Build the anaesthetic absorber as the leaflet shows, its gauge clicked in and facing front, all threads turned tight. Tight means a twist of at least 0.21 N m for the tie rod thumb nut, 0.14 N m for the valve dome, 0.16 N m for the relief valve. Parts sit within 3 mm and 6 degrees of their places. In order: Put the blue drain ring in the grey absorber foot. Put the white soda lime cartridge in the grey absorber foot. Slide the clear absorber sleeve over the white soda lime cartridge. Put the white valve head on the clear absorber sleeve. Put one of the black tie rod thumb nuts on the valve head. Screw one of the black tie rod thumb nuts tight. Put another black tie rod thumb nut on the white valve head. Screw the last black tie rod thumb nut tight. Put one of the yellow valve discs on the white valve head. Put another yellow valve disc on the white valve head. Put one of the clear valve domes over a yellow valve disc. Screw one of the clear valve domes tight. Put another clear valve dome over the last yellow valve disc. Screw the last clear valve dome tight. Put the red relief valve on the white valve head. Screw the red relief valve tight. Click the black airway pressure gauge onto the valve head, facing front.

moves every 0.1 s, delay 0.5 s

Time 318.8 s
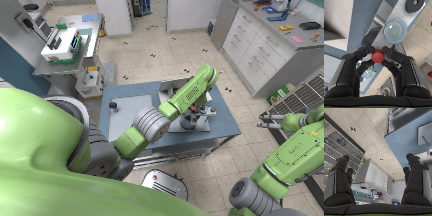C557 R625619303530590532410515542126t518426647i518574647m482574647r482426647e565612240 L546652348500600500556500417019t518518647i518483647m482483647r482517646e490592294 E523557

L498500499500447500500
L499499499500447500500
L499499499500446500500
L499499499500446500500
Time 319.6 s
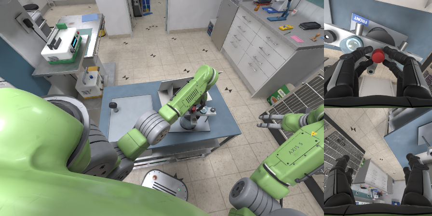C557 R625619303530590532410515542126t518426647i518574647m482574647r482426647e565612240 L545653348500600500590500544023t518520647i518481647m482481647r482520647e491601294 E523557

L499499499500446500500
L499500499500447500500
L499499499500447500500
L499499499500447500500
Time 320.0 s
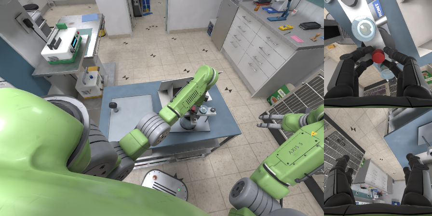C557 R625619303530590532410515542126t518426647i518574647m482574647r482426647e565612240 L546653348500600500533500594023t518520647i518481647m482481647r482520647e491605295 E523557

L498499500500447500500
L498500500500447500500
L499500499500446500500e500504502
L499500499500446500500
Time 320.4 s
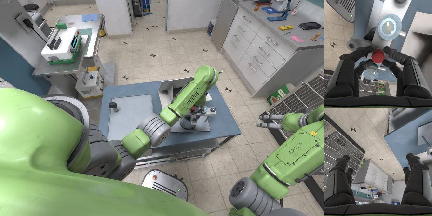C557 R625619303530590532410515542126t518426647i518574647m482574647r482426647e565612240 L546652348500600500457500590023t518520647i518481647m482481647r482520647e492609295 E523557

L499499499500447500500e501500500
L499499499500447499500e500499500
L499499499500447499500
L498500500500446500500e500499501
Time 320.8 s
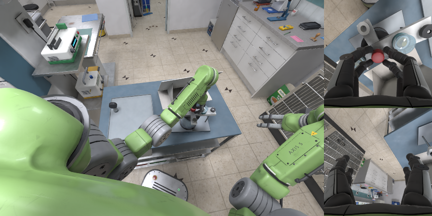C557 R625619303530590532410515542126t518426647i518574647m482574647r482426647e565612240 L545652348500600500406500535023t518520647i518481647m482481647r482520647e493613296 E523557

L498499500500446500500
L498499499500447500500
L499499499500447500500
L499499499500449500500t500497500i500503500m500503500r500497500
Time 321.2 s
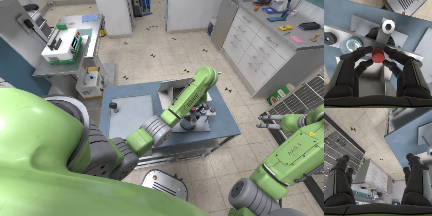C557 R625620303530590532410515542126t518426647i518574647m482574647r482426647e565612240 L546654348500600500409500459023t518520647i518481647m482481647r482520647e493614296 E523557

L499499499500465500500t500495500i500505500m500505500r500495500
L499499499500483500500t500495500m500505500r500495500
L499499499500494500500t500495500i500505500m500505500r500495500
Lt500495500i500505500m500505500r500495500
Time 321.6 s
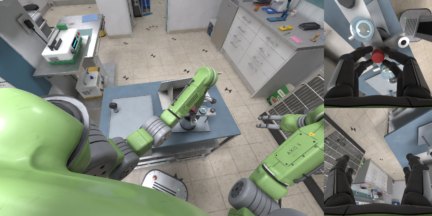C557 R625620303530590532410515542126t518426647i518574647m482574647r482426647e565612240 L545654348500600500464500407023t518520647i518481647m482481647r482520647e493616296 E523557

Lt500499499i500501499m500502499r500499499
Lt500497498i500505498m500507497r500495498
L498500499500504500500t500496497i500506497m500508496r500494497
L498499499500523500500t500495498i500507497
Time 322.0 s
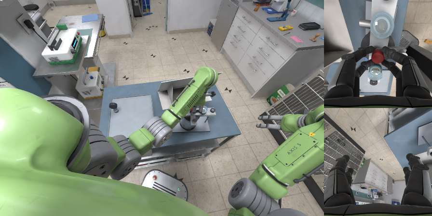C557 R625620303530590532410515542126t518426647i518574647m482574647r482426647e565612240 L546654348500600500515500401015t518515647i518485647m482485647r482516647e494618297 E523557

L499499499500544499500
L499498499500555499500m500505498r500495498
L499498499501557500500i500507498m500506498r500494498e498488498
L499499499501558500500
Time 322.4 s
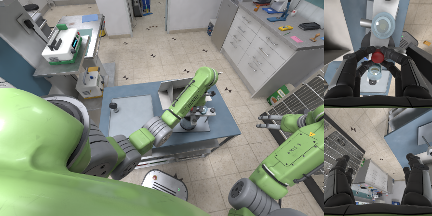C557 R625620303530590532410515542126t518426647i518574647m482574647r482426647e565612240 L546654348500600500516500401010t518513646i518487646m482487647r482513646e494618297 E523557

L499498499500557500500
L499498499500557500500
L499499499500557500500
L499498499500557500500
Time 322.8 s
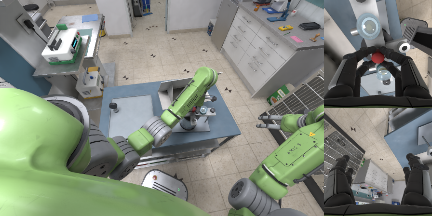C557 R625620303530590532410515542126t518426647i518574647m482574647r482426647e565612240 L545654348500600500465500406007t519511645i518488646m482489646r482512645e493616296 E523557

L498498499500557500500
L498499499500558500500
L499498499500557500500e499487499
R498499499 L499498499500557500500
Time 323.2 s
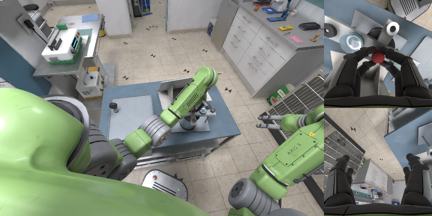C557 R625620303530590532410515542126t518426647i518574647m482574647r482426647e565612240 L546654348500600500407500463007t519511646i518489646m482489646r482512646e492612295 E523557

L498498499500557500500
L498498499501558500500
L499498499501557500500
L499498499500557500500
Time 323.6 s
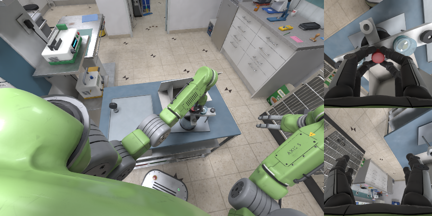C557 R625620303530590532410515542126t518426647i518574647m482574647r482426647e565612240 L545654348500600500410500544007t519511646i518489646m482489646r482512646e491608295 E523557

L498498499500557500500
L498498500500558500500e499487500
L499498499500558500500
L499498499500557500500
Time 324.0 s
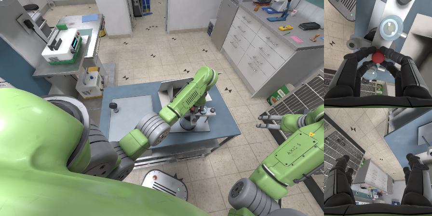C557 R625620303530590532410515542126t518426647i518574647m482574647r482426647e564612240 L545654348500600500472500596007t519511646i518489646m482490646r482512646e491604294 E523557

L499498499500557500500e500496501
L499498499500557499500e500501501
L499498499500557499500
L499498499500558500500e501498501
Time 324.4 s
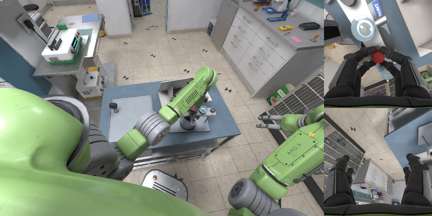C557 R625620303530590532410515542126t518426647i518574647m482574647r482426647e565612240 L545654348500600500552500586006t519511646i518489646m482490646r482512646e490600294 E523557

L499498499500558500500
L499498499500558500500
L499498499500553500500t500496499m500506498r500494498
L499498499500535500500t500499500i500503499m500503499r500497499
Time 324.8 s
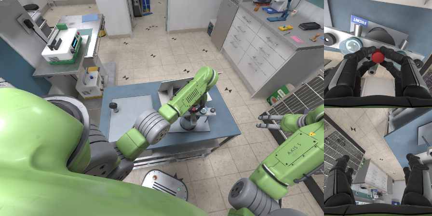C557 R625620303530590532410515542126t518426647i518574647m482574647r482426647e565612240 L546654348500600500598500520007t519511646i518489646m482490646r482512646e490597294 E523557

L499498499500514500500t500504500i500497500m500496500r500503500
L499499499500503499500t499508501i500493501m500492501r500507501
L499499499500498499500t499508501i500493501m500491501r500508501
L498500499500480500500i500494501m500492501
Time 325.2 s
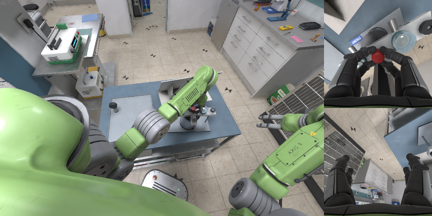C557 R625619303530590532410515542126t518426647i518574647m482574647r482426647e565612240 L546653348500600500581500441007t519511646i518489646m482490646r482512646e490595294 E523557

L498501500500459501500t500502500i500497500m500496500r500503500
L499500500500448500500m500499500
L499500499500446500500
L498500498500446500500m500501500
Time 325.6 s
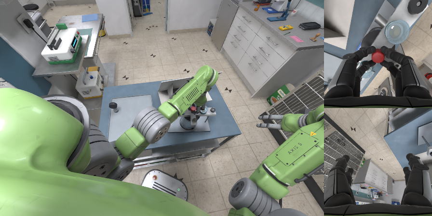C557 R625619303530590532410515542126t518426647i518574647m482574647r482426647e565612240 L546653348500600500558500419013t519514646i518486646m482487646r482514646e490594294 E523557

L498499499500447500500
L499499499500447500500r500499500
L499499499500447500500
L499500499500446500500
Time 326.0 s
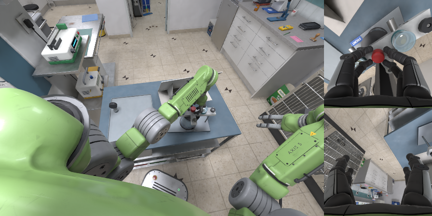C557 R625620303530590532410515542126t518426647i518574647m482574647r482426647e565612240 L546653348500600500589500455023t518519647i518480647m482480647r482520647e490596294 E523557

L499500500500446500500
L499500500500447500500
L498499499500447500500
L498499499500447500500
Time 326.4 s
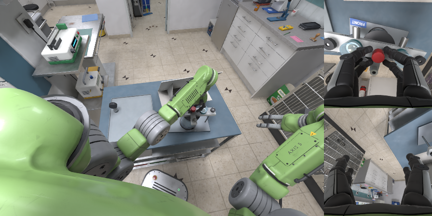C557 R625619303530590532410515542126t518426647i518574647m482574647r482426647e565612240 L546653348500600500595500530023t518519647i518480647m482481647r482520646e491601294 E523557

L499499499500446500500
L499499499500446500500
L499500499500447500500
L499500500500447500500
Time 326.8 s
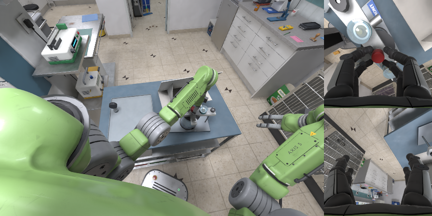C557 R625619303530590532410515542126t518426647i518574647m482574647r482426647e565612240 L546653348500600500547500588023t518519647i518480647m482481647r482519646e491605295 E523557

L499499500500447500500
L499499499500446500500
L499499499500446500500
L498500499500447500500e500504501
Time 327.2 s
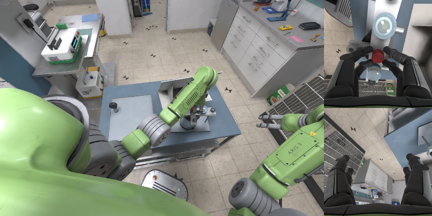C557 R625619303530590532410515542126t518426647i518574647m482574647r482426647e565612240 L546653348500600500471500596023t518519647i518480647m482481647r482519646e492609295 E523557

L498499499500447499500
L498499499500447499500e500500501
L499499500500447500500e500497501
L499500499500447500500
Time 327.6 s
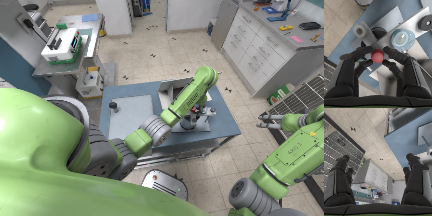C557 R625619303530590532410515542126t518426647i518574647m482574647r482426647e565612240 L546653348500600500412500548023t518519647i518480647m482481647r482519646e492613296 E523557

L499499499500446500500e501501501
L499499499500446500500
L499499499500447500500
L498500499500447500500
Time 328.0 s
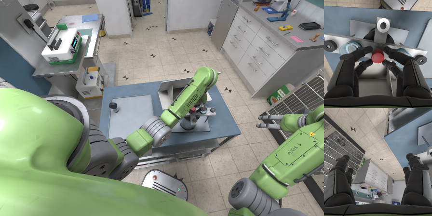C557 R625620303530590532410515542126t518426647i518574647m482574647r482426647e565612240 L545654348500600500404501473023t518519647i518480647m482481647r482519646e493615296 E523557

L499499500500450499500t500497500i500503500m500503500r500498500
L499499500500465500500t500495500i500506500m500505500r500495500
L499499499500483500500t500495500m500505500
L498499499501494500500t500495500i500506500m500506500r500495500
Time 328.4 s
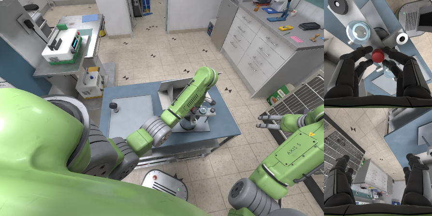C557 R625620303530590532410515542126t518426647i518574647m482574647r482426647e565612240 L546654348500600500450500413023t518519647i518480647m482481647r482519646e493615296 E523557

L498499499t500495500i500505500m500506500r500495500
Lt500499499i500503499m500502499r500498499
Lt500496498i500507497m500506497r500494498
Li500508496m500506496r500494497
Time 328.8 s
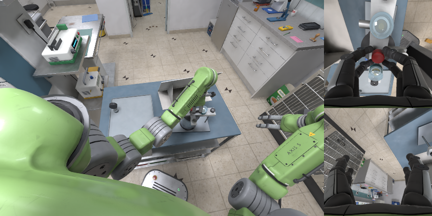C557 R625620303530590532410515542126t518426647i518574647m482574647r482426647e565612240 L546654348500600500515500401019t518517647i518483647m482483647r482517646e494618297 E523557

Li500507497m500506497r500495498
L499499499500512500500t500496498m500505498
L499499499500533500500t500497498i500504498m500502499r500498499
L499499499500548500500t500497499
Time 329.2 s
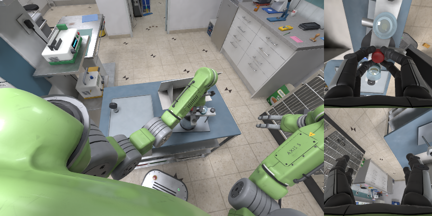C557 R625620303530590532410515542126t518426647i518574647m482574647r482426647e565612240 L545654348500600501520501402010t518513647i518487647m482487647r482513646e494619297 E523557

L499499499500553500500r500497499e498489499
L499498499500553500500i500506498m500504499r500496498
L499498499500554500500t500496499i500507498r500495498
L499499499500554500500m500505499
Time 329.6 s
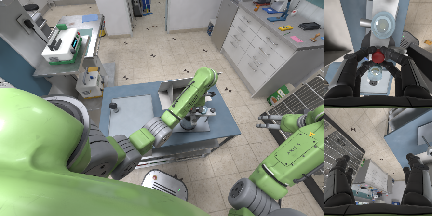C557 R625620303530590532410515542126t518426647i518574647m482574647r482426647e565612240 L545654348500600500508500400008t519512646i518488646m482489645r482512646e494619297 E523557

L499499499500554500500i500507497
L498499499500554500500r500495498
L498499499500553500500
L499499499500553500500t499497498
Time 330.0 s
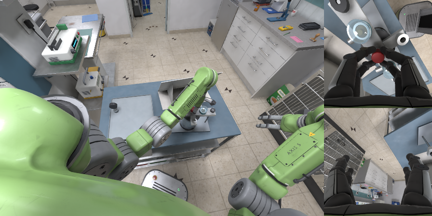C557 R625620303530590532410515542126t518426647i518574647m482574647r482426647e565612240 L546654348500600500437500422008t519512646i518488646m482489646r482512646e493615296 E523557

L498499499500553500500e499488499
L498498499500554500500
L498498499500554500500
L498498499500554500500
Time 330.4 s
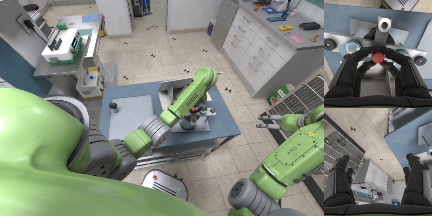C557 R625620303530590532410515542126t518426647i518574647m482574647r482426647e564612240 L545654348500600500401500489007t519511646i518488646m482490646r482511645e492612295 E523557

L498498499500553500500
L498498499501554500500
L498498499501554500500
L498498499500554500500
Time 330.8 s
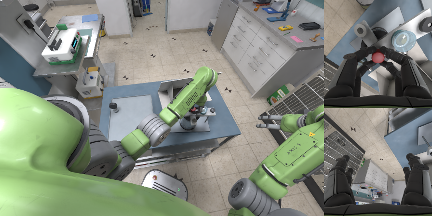C557 R625620303530590532410515542126t518426647i518574647m482574647r482426647e564612240 L545654348500600500421500562007t519512646i518489646m482490646r482511645e491608295 E523557

L498498500500554500500e500487501
L498498500500553500500
L498498499500553500500
L499498499500554500500
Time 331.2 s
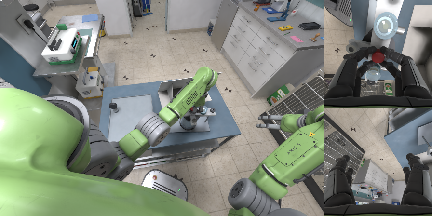C557 R625620303530590532410515542126t518426647i518574647m482574647r482426647e564612240 L545654348500600500488500599007t519512646i518489646m482490646r482511645e490604294 E523557

L499498500501554500500
L498498499501553499500e500497500
L498498499500553499500e500502501
L499498500500554500500
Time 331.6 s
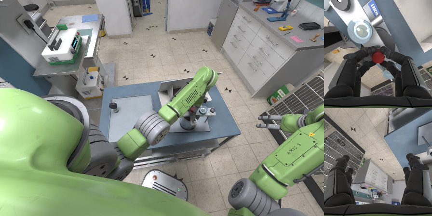C557 R625620303530590532410515542126t518426647i518574647m482574647r482426647e564612240 L545654348500600500561500580007t519512646i518489646m482490646r482512645e490600294 E523557

L499498500500554500500e501499501
L499498499500554500500
L499498499500554500500
L499498499500542500500t500498499i500503499m500502499r500497499
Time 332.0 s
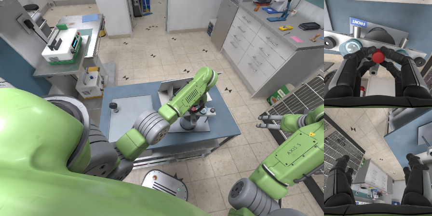C557 R625620303530590532410515542126t518426647i518574647m482574647r482426647e565612240 L545654348500600500599500514007t519512646i518489646m482490646r482512645e490597294 E523557

L499498499501522499500t500501500i500501500m500501500r500500501
L499499499500507499500i500499500m500499500r500501500
L499499499500502500500t500502500i500498500m500498500r500502500
L499500499500489500500t500502500i500498500m500497500
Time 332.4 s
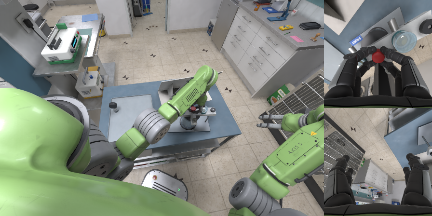C557 R625619303530590532410515542126t518426647i518574647m482574647r482426647e565612240 L545653348500600500580500440007t519512646i518489646m482490646r482512645e490596294 E523557

L499500499500467500500t500503500i500497500m500497500r500503500
L499500499500451500500t500503500i500496500m500496500r500504500
L499500499500446500500r500503500
L499500499500445500500m500499500r500501500
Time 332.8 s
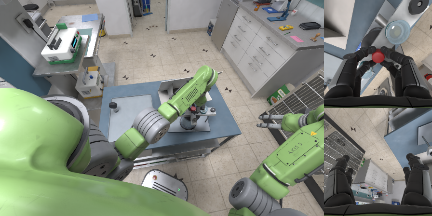C557 R625619303530590532410515542126t518426647i518574647m482574647r482426647e565612240 L546653348501600500559500419010t519513646i518487646m482489646r482513646e490594294 E523557

L498500499500445500500t500501500m500497500r500501500
L499499499500445500500t500502500i500498500r500501500
L499499499500445500500r500502500
L499499499500445500500t500501500
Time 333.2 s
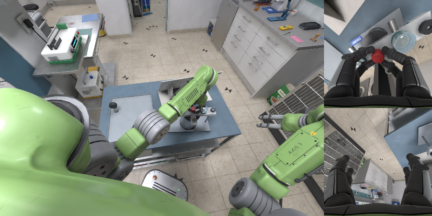C557 R625619303530590532410515542126t518426647i518574647m482574647r482426647e565612240 L546653348500600500591500458017t519516646i518484646m482485646r482516646e490597294 E523557

L498500499500445500500t500501500m500499500
L499500499500445500500t500501501r500501501
L499499500500445500500
L499499500500446500500
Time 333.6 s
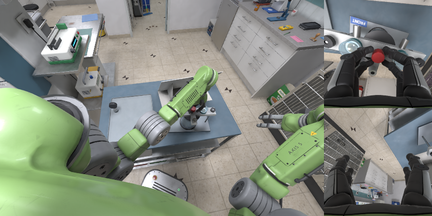C557 R625619303530590532410515542126t518426647i518574647m482574647r482426647e565612240 L546653348500600500593500536020t519518646i518482646m482482646r482518646e491601294 E523557

L499499500500446500500
L499499499500445500500
L499499499500445500500
L498500499500445500500
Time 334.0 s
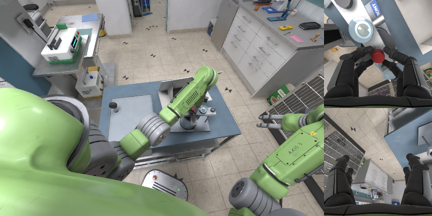C557 R625619303530590532410515542126t518426647i518574647m482574647r482426647e565612240 L546654348500600500540500592023t519520646i518481646m482481646r482519646e491605295 E523557

L498500499500445500500
L499499499500456500500t500495500i500504500m500505500r500494500
L499499499500474499500
L499499499500489500500t500495500i500504500r500494499
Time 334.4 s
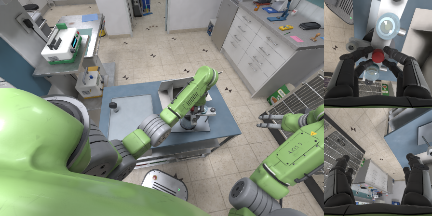C557 R625619303530590532410515542126t518426647i518574647m482574647r482426647e565612240 L546653348500600500462500593023t519520647i518481646m482481646r482520647e492609295 E523557

L499500499500497500500t500495500i500504500m500505500r500494499
L499499499t500495500i500504500m500505500r500499500
Li500504500
Lt500498499i500502499m500503499r500496499
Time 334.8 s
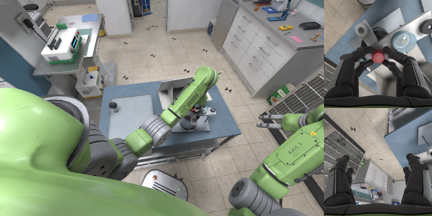C557 R625619303530590532410515542126t518426647i518574647m482574647r482426647e565612240 L546653348500600500412500547019t519517647i518483646m482483646r482517647e493613296 E523557

L499499499500512500500t500493496i500510496m500511495r500487495
L499499499500532500500t500487494i500517492m500519491r500480491
L499499499500547500500t499486493i500519490m500521489r500478489
L498499499500553500500t499486493i500519490m500521489r500477488
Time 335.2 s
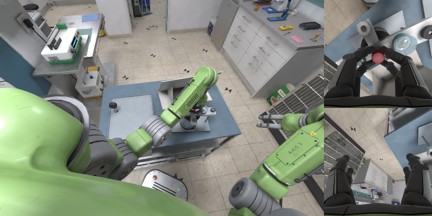C557 R625619303530590532410515542126t518426647i518574647m482574647r482426647e565612240 L546653348500600500409500542010t519512647i518487646m482487647r482514647e493614296 E523557

L498498499500554500500t499485492i500522488m500523487r500475486
L498498499500553500500t499483491i500525486m500526485r500473484
L499498499501546500500t499482490i500526485m500527484r500471483
L499498499501533499500
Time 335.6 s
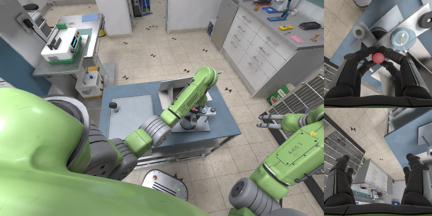C557 R625619303530590532410515542126t518426647i518574647m482574647r482426647e565612240 L546654348500600500426500567003t520509645i518490645m482491646r482510646e492613296 E523557

L499498500500523500500t498486492i500523487m500523486r500475486
L499498500500518500500t498491495i500517492m500518491r500480490
L499498500500518500500m500517491r500481490
L499498500501518500500t498489494i500519490m500519489r500479489
